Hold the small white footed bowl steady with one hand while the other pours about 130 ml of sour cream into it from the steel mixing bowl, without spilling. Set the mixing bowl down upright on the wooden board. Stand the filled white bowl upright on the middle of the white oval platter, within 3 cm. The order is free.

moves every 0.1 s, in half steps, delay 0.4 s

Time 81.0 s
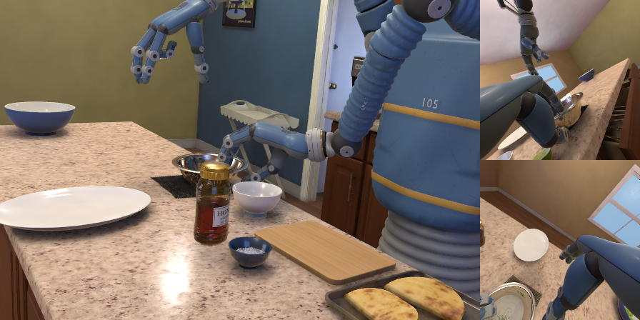C514 R457536616500600500416500446154t526482696i541667699m511668700r481564607e561409685 L506597606438577516574564480049t527462698i537388700m507387700r478387694e599476534

Lt500495500i500505500m500505500r500505500
Lt500496500i500505500m500505500r500505500
Lt500497500i500505500m500505500r500505500
Lt500497500i500505500m500505500r500505500
Lt499496500i500505500m500505500r500505500
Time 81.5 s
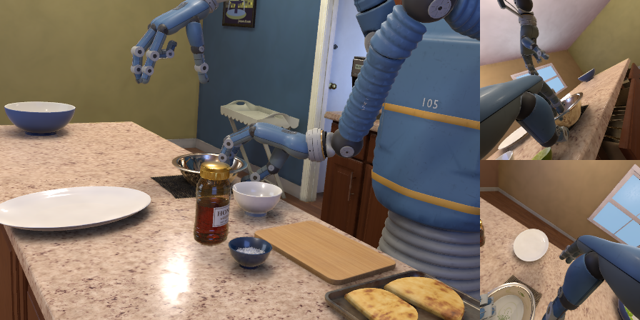C514 R456536616500600500416500446154t526482696i541667699m511668700r481564607e561409685 L506597606438577516574564480042t527459698i537391700m507391700r478391694e599476534

Li500505500m500505500r500505500
Lt500496500i500505500m500505500r500505500
Lt500496500i500505500m500505500r499500500
Lt500496500i500505500m500505500r500499500
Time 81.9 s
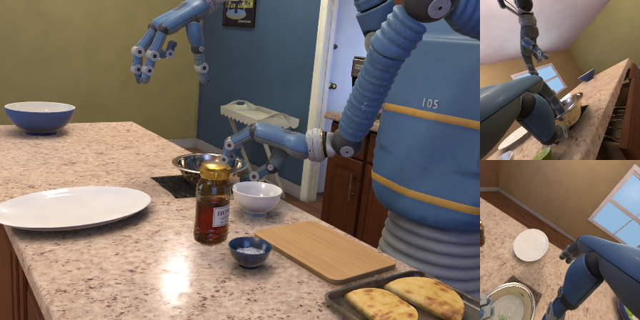C514 R456536616500600500416500446154t526482696i541667699m511668700r481564607e561409685 L506597606438577516574564481032t527455698i537397700m507397700r478397694e599476534

Lt500496500i500506500m500505500
Lt500496500i500506500m500505500
Lt500496500i500506500m500505500
Lt500496500i500506500m500506500
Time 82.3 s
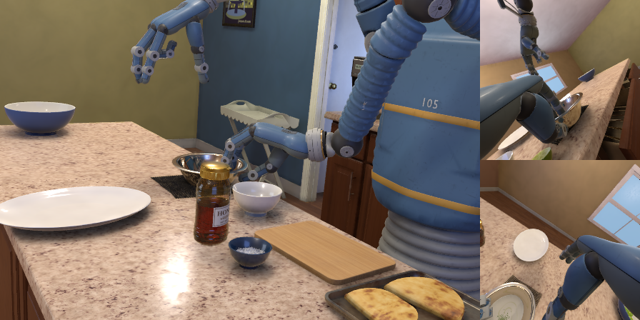C514 R456536616500600500416500446154t526482696i541667699m511668700r481564607e561409685 L506597606438577516574564480021t527450698i537403700m507403700r478401694e599476534

Lt500496500i500506500m500506500
Lt500496500
Lt500499500m500501499
Lt501490497i500507497m500504498r500502499
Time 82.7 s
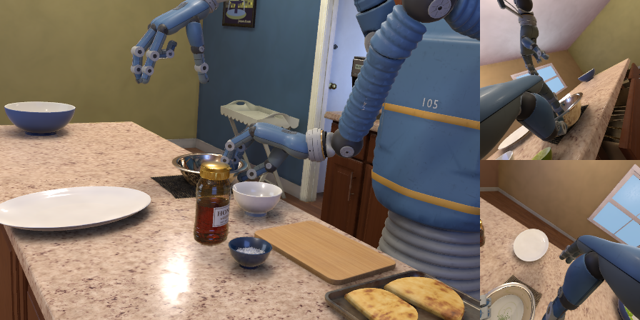C514 R456536616500600500416500446154t526482696i541667699m511668700r481564607e561409685 L506597606438577516574564480009t527445698i537411700m507410700r478399694e599476534

Lt502479492i499513494m501507496r500504499
Lt502475491i499515494m501508496
Lt502479493i499513495
Lt502477491i500515494r500503499
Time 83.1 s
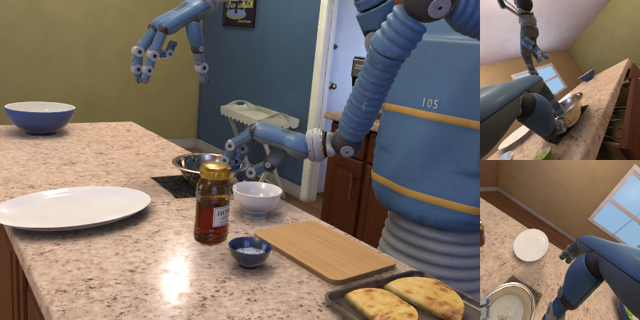C514 R456536616500600500416500446154t526482696i541667699m511668700r481564607e561409685 L506597606438577516574564480002t527442698i537415701m507414700r478399694e599476534

Lt502474490i499516493m500508496r500503499
Lt503472489i499517493
Lr500503499
hold
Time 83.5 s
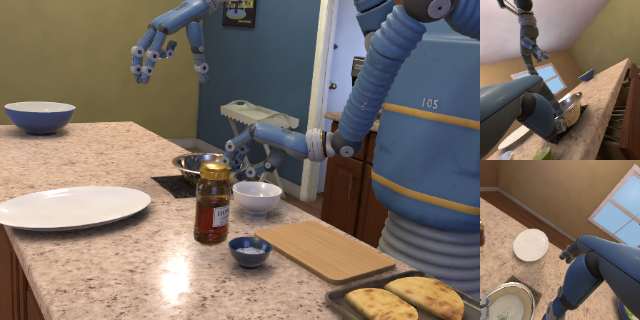C514 R456536616500600500416500446154t526482696i541667699m511668700r481564607e561409685 L506597606438577516574564480000t527440697i537416700m507415699r478401693e599476534

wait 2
L504478499501500504500
L504460499501500506500
L504438499504500509500
L504426499504500511500t502475491i499517493
L506426499504500513500i499518492
L504436499502500512500t502473490i499520492m501508496
R504496499 L504460499i500520492
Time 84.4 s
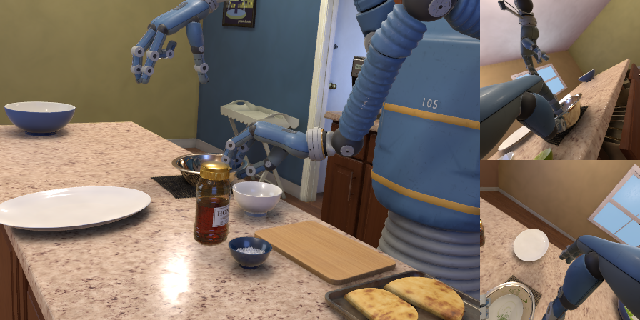C514 R456536616500600500416500446154t526482696i541667699m511668700r481564607e561409685 L506595606437576516574565480000t527440697i537416700m507415699r478402693e599475534

L502478500
hold
hold
L504494499501500504500
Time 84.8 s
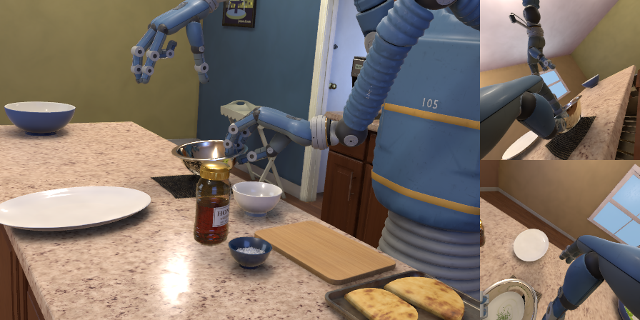C514 R457535616500600500416500446154t526482696i541667699m511668700r481564607e561409685 L506584605433572518570569481000t527439697i536415700m507415699r478403693e601469532

hold
hold
L504496501501500504500
hold
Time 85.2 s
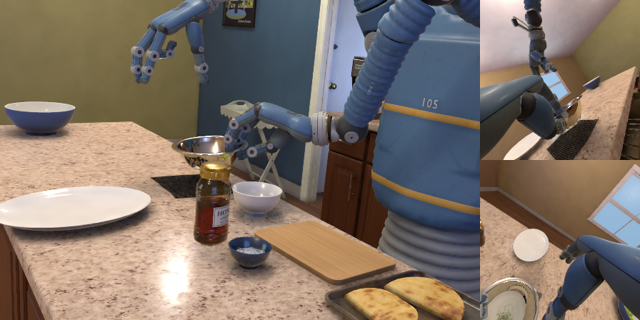C514 R456536616500600500416500446154t526482696i541667699m511668700r481564607e561409685 L506582605433572518569570481000t527439697i537415700m507415699r478403693e602468532

hold
hold
Rt500505501i501495501m500495500 L510488486
L517480473
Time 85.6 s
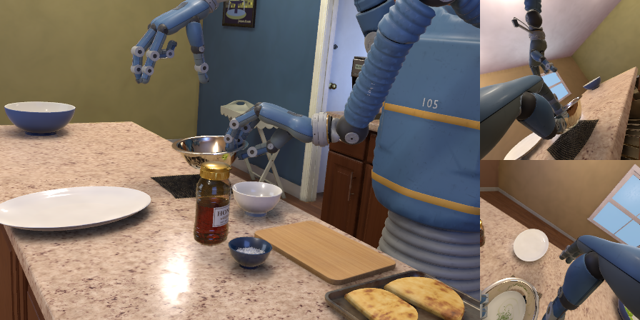C514 R457535615500600500416500446154t526482696i541667699m511668700r481564607e561409685 L506582606432571518569570482000t527439697i537415700m507415699r478403693e602468532

Rm500495500 L530468450500502502500
Rt500505502i500498501m500500501r500500499 L539462434502506502500
Rt500501501i499500500m500499500r500501500 L546460417e551466422
R506496497t500502501i500498501m500498500r500500499 L551460408502508502500
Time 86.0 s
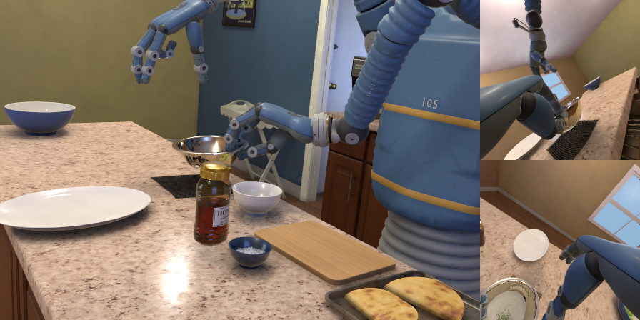C514 R456536616500600500416500446154t526484697i542664699m511665700r481564607e561409685 L506582605432571518568570482000t527440697i537415700m507415699r478403693e602469532

R515506493495500497500t500504501i500497501m500496500r500501496 L554468401500508502500
R526516485489502494500t500499500i500501500m501500500r500500501 L555474399500508502500
R544534476478504488500m500501500r500500502 L557484399500508502500
R559548467469504485500i500502499 L557490399500506500500
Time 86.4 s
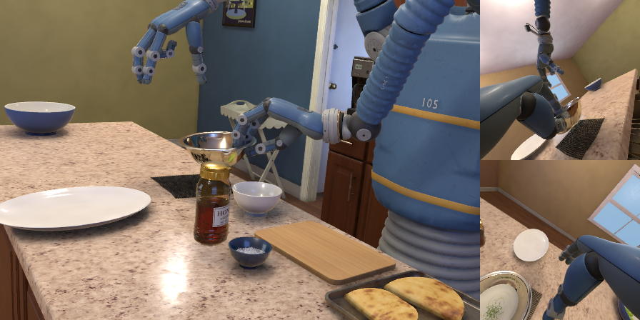C514 R457535615500600500416500446147t526489698i542661700m511663700r481565606e561409685 L512576594432571520568571480000t527439697i537415700m507415699r478403693e607463524

R574560459464504480500 L559494396500506500500
R581568453460504479500t500499500 L559498396500506500500
R585572451457506475500 L558498394500506502500
R587574450457506475500 L558498394500506502500
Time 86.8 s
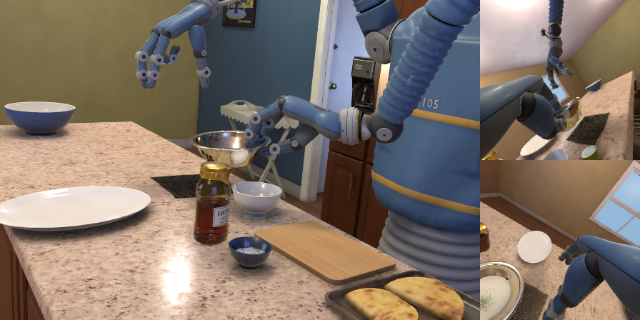C514 R461539612504600493415500447147t526489698i542662700m511662700r481565606e560410688 L521573578433570523566571477000t527439697i537415700m507415699r478403693e618457510

R586574448455506475500 L557498395500506500500e576502434
R586574448455506475500 L558498394500508500500
R589576450455506473500 L557496395500508500500
R587576450455506473500 L558496394
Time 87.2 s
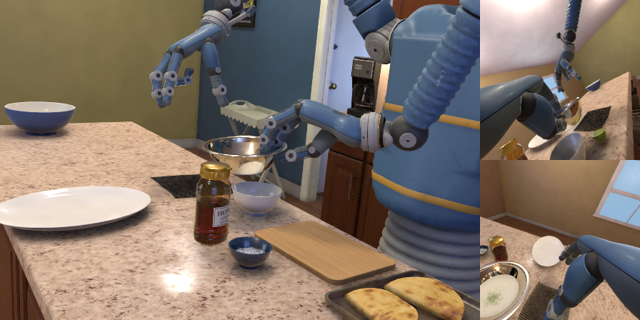C514 R474550603515595471413498450148t526488698i542662700m511662700r481565607e550417702 L530572562433570525566571474000t527439697i537415700m507415699r478403693e629455498

R581572453457504477500e418690586 L554498401502506500500
R576568456462504478500e432682563 L551498408t501474490i499521491
R569564455464504480500e444668538 L546498415500506500500
R571568451466506480500e449658513 L545498419
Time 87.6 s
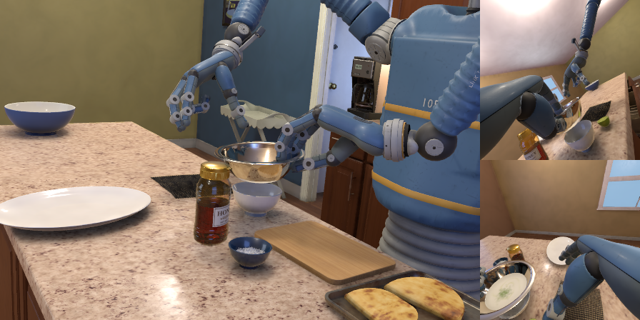C514 R488563593525583450412499453148t526488698i542662700m511662700r481565607e537436719 L539572545435570528564571471000t527440697i537415700m507415699r478403693e643454488

R566570446471506483500e452640484 L540498428500504502500
R561570443478504488500e457616455 L533496443
R549562443484502493500 L524496461500502502500
R536550451 L515498479500502500500
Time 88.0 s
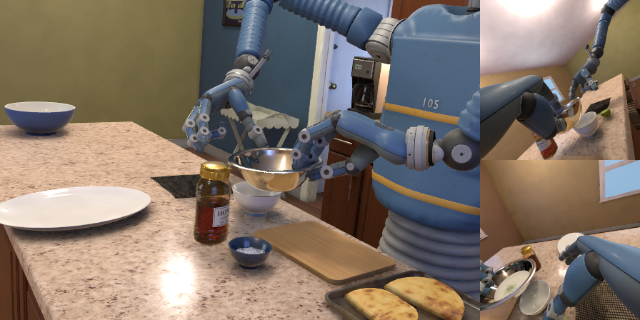C514 R501574585533567434411499455148t526488698i542662700m511662700r481565607e526463730 L547573530436571530564571469000t528440697i539415700m507415699r478403693e653454482

R522534466 L506496491
R513516481
hold
hold
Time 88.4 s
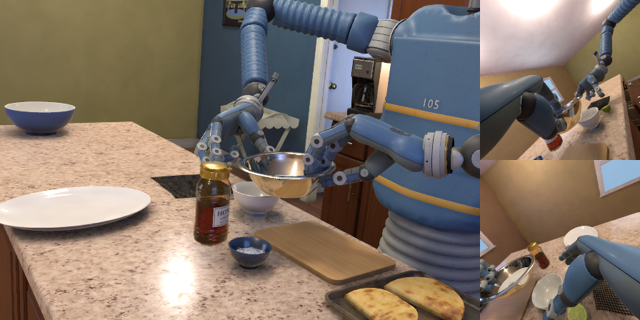C514 R510584575535557426410500457148t526488698i542662700m511662700r481565607e519481726 L551573521436570532563571468000t528440697i539415700m507415699r478403693e659454479

hold
hold
hold
hold
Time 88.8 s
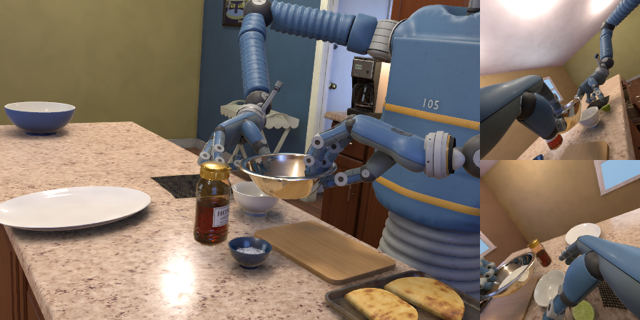C514 R511588571536555425410500457148t526488698i542662700m511662700r481565607e517486721 L552573520437571532563571468000t528440697i539415700m507415699r478403693e659453479

R502498502
R501498504 L501494504
hold
hold
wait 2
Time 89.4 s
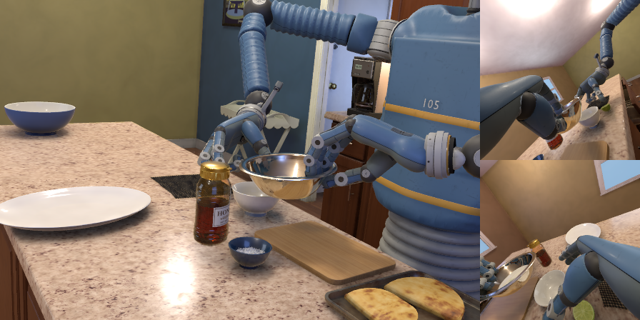C514 R511588571536556425410500457148t526488698i542662700m511662700r481565607e517485721 L552573520437571532563570468000t528440697i539415700m507415699r478403693e659453479

R508504490
R513512479
R519520468
R520524464
R520526464 Lt499474490i497521491m500507497r501503499
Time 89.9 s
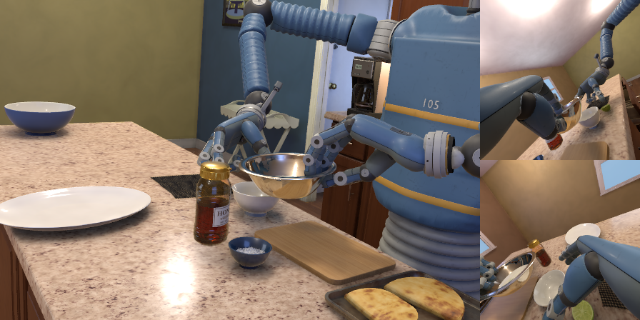C514 R511588572536556425410500457148t526488698i542662700m511662700r481565607e517486721 L551573521437571532563570468000t528440697i539415700m507415699r478403693e659453479

R520524464
R521524468
R517518471
R513512481
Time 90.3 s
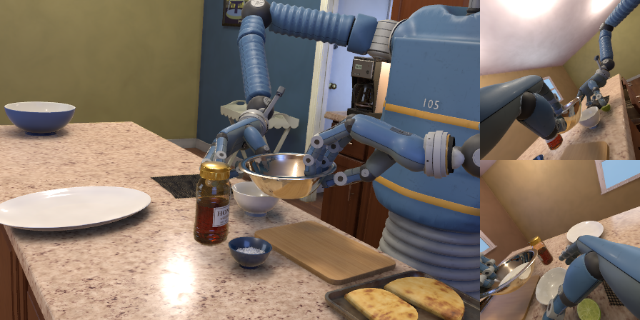C514 R513592567536556425410500457148t526488698i542662700m511662700r481565607e515487716 L551573521437571532563570468000t528440697i539415700m507415699r478403693e659453480

hold
hold
L502496502
hold
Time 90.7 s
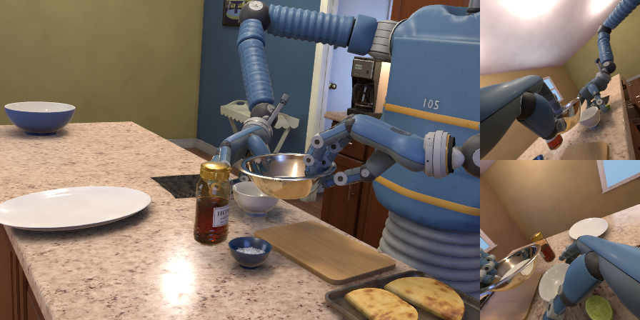C514 R516596561536556425410500457148t526488698i542662700m511662700r481565607e514490708 L551573521437571532563570468000t527440697i537415700m507415700r479403693e659453480

hold
Rt500506500i500492500m500492500
Rt500510500i500488500m500489500
Ri500489500m500489500
Ri500489500m500488500
Rt500490498i500489500m500488500
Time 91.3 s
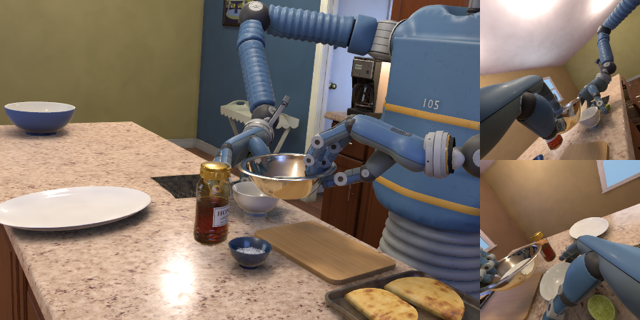C514 R517596560536556425410500457148t526488698i542662700m511662700r481565607e513490706 L551573521437571532563570468000t527440697i537415700m507415700r479403693e659453479

Ri500502500m500488500
Rt500495500i500501500m500501500
Rt500509501i500501500m500503500r500500498
Rt500513502i500495500m500502500r500500495 Lm501508496r500502500
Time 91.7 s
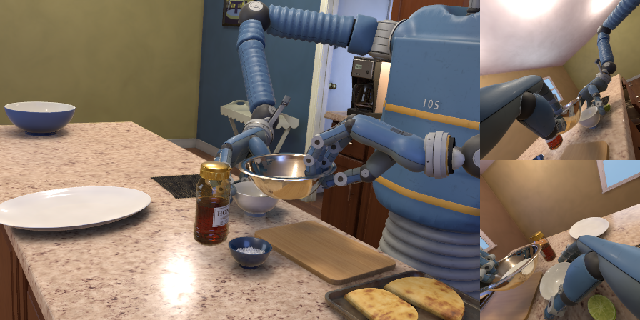C514 R517596560536556425410500457123t527499700i542648700m511648700r481565607e513490706 L551573521437571532563570468000t527440697i537415700m507415700r479403693e659453479

Rt500513501i500495500m500497499
Rt500496499i500498500m500497500r500500502
Rt500492498i500501500m500495500
Rm500495501
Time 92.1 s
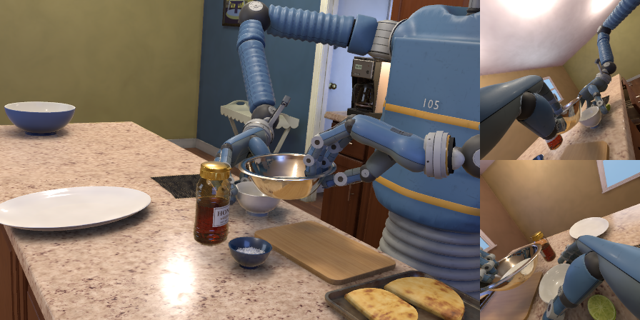C514 R517596560536556425410500457127t526491699i542645700m511642700r481565606e513490706 L551573521437571532563570468000t527440697i537415700m507415700r479403693e659453479

Rm500495500r500500501
Rt500502501i500499500m501500500
Rt500507501i500497500m500499499r500500497
Rt500510502i500496500m500498499r500500495
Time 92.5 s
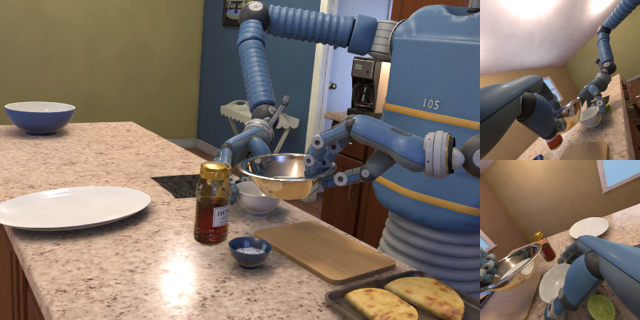C514 R517596560536556425410500457120t526495699i542643700m511639700r481565605e513490706 L551573521437571532563570468000t527440697i537415700m507415700r479403693e659453479

Rt500509501i500496500m500496499r500500495
Rt500507501i500496500m500495500r500500495
Rr500500495
Rr500501496
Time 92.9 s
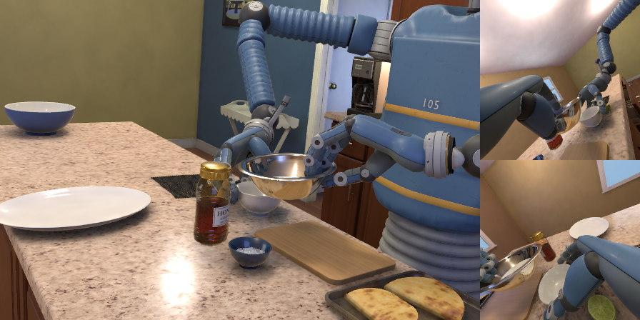C514 R517596560536556425410500457119t526495699i542642700m511636700r481565606e513490706 L551573521437571532563570468000t527440697i537415700m507415700r479403693e659453479

Rt500507500r500501496
Rr500501496
Ri500496500m500495499r500501496
Rt501508501i500495500m500494499r500501496
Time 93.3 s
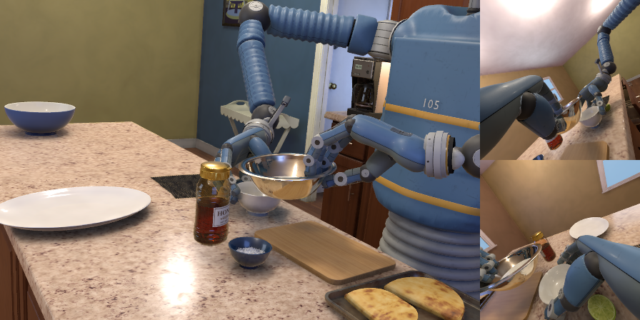C514 R517596560536556425410500457113t526498699i542640700m511636699r481565599e513490706 L551573521437571532563570468000t527440697i537415700m507415700r479403693e659453479

hold
Rt501509501m500494499r500502498
L499492506496500501500
L496488513491502497500
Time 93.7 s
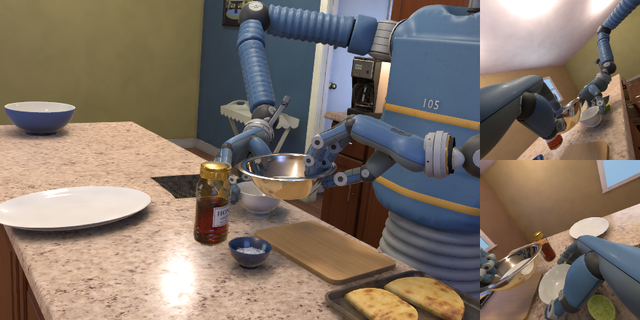C514 R517596560535556425410500457113t526499698i542639700m511635700r481566593e513490706 L551573521437571532563570468000t527440697i537415700m507415700r479403693e659453479

L492484522485502495500
L487478531478504492500
L484474535472504491500
L482470538468506489500
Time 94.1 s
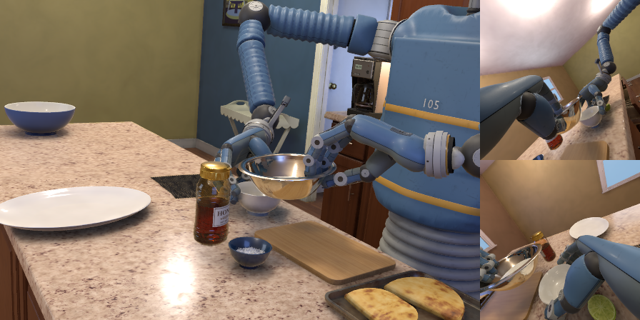C514 R517596560535556425410500457112t526499698i542639700m511635699r481569590e513490706 L551573521437571531564570467000t527440697i537415700m507415700r479403693e659453480

L482468538467504487500
L484468537467504486500
L486466535467502486500
L487464533467502486500
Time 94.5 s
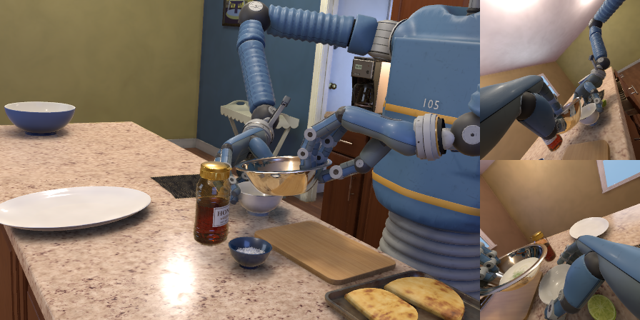C514 R517596560536556425410500457112t526499698i542639700m511635699r481569590e513491706 L549571525442578523566562458000t527440697i537415700m507415700r479403694e656445486

L487462531467502486500
L489464528467502486500
L489464528469502485500t500475491i499522490r500504499
L489464528469500485500
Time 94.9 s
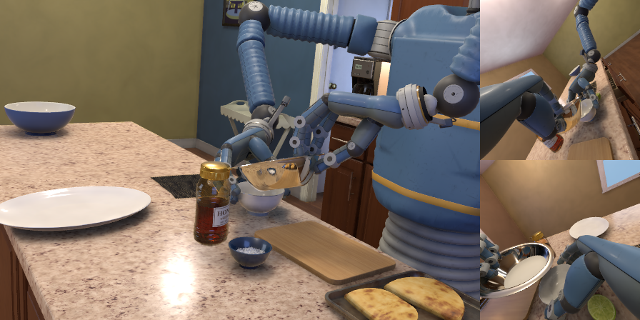C514 R517596560536556425410500457112t526499698i542639700m511635699r481569590e513491706 L546567530450586508570546446000t527440697i537415700m507415700r479403694e652430500

L490466526471500487500
L492470524474500488500
L495478519480500491500
L497482515487500496500
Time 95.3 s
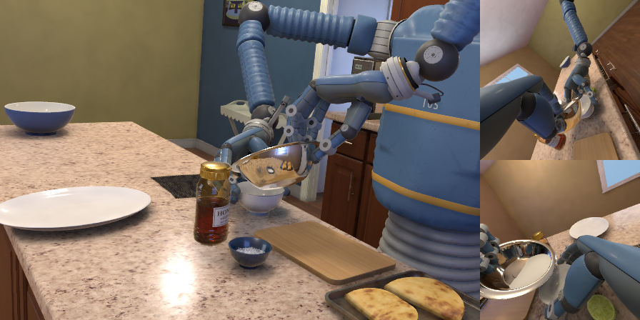C514 R517596561536556425410500457112t526499698i542639700m511635699r481569590e513491706 L544562533459591492574528438000t527440697i537416700m507415700r479403694e649417520

L499488506494500499500
hold
hold
hold
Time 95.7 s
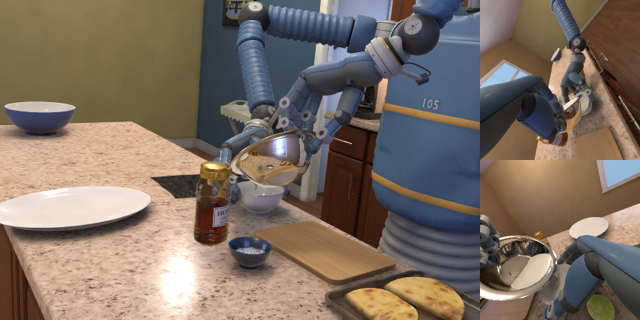C514 R517596561536555425410500457112t526499698i542639700m511635699r481569590e513491706 L543558537466591478575512435000t527440697i537416700m507415700r479403694e647410538

hold
hold
hold
hold
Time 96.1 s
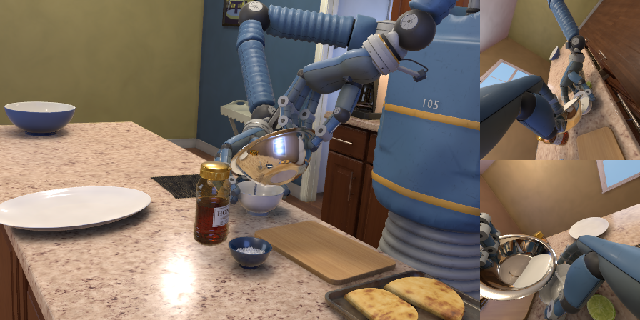C514 R517596560536556425410500457112t526499698i542639700m511635699r481569590e513490706 L542558537467591476575511435000t527440697i537416700m507415700r479403694e647408541

L506496501
hold
hold
hold
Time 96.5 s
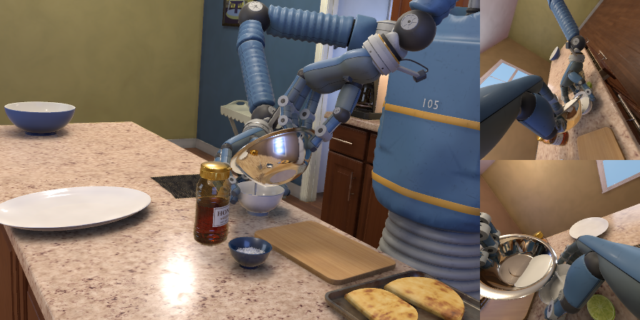C514 R517596561536556425410500457112t526499698i542639700m511635699r481569590e513490706 L542557537466591476575511435000t527440697i537416700m507415700r479403694e647409541

L504496499
hold
hold
hold
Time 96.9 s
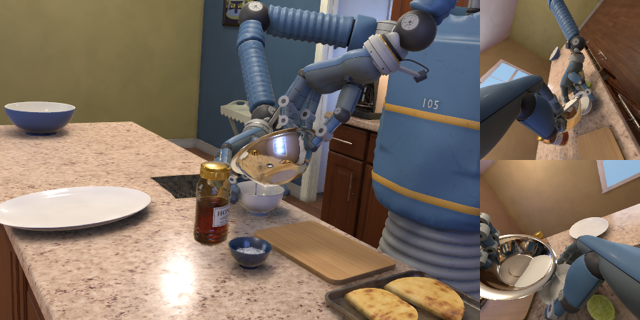C514 R517596561536556425410500457112t526499698i542639700m511635699r481569590e513490706 L543558537466591476575511435000t527440697i537416700m507415700r479403694e647408541

hold
hold
hold
hold
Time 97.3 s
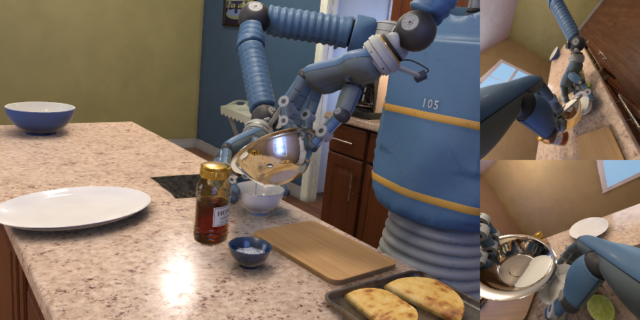C514 R517596561536556425410500457112t526499698i542639700m511635699r481569590e513490706 L543558537466591476575511435000t527440697i537416700m507415700r479403694e647408541

hold
hold
hold
hold
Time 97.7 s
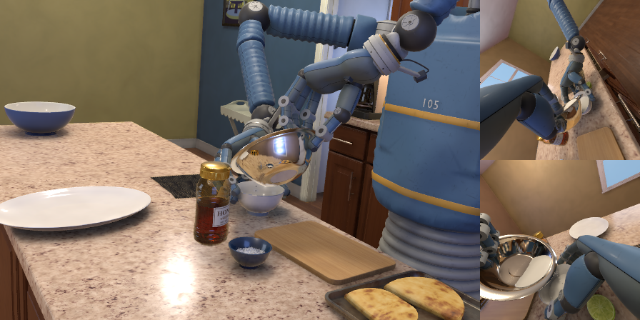C514 R517596561536556425410500457112t526499698i542639700m511635699r481569590e513490706 L543558537466591476575511435000t527440697i537416700m507415700r479403694e647408541

hold
hold
hold
hold
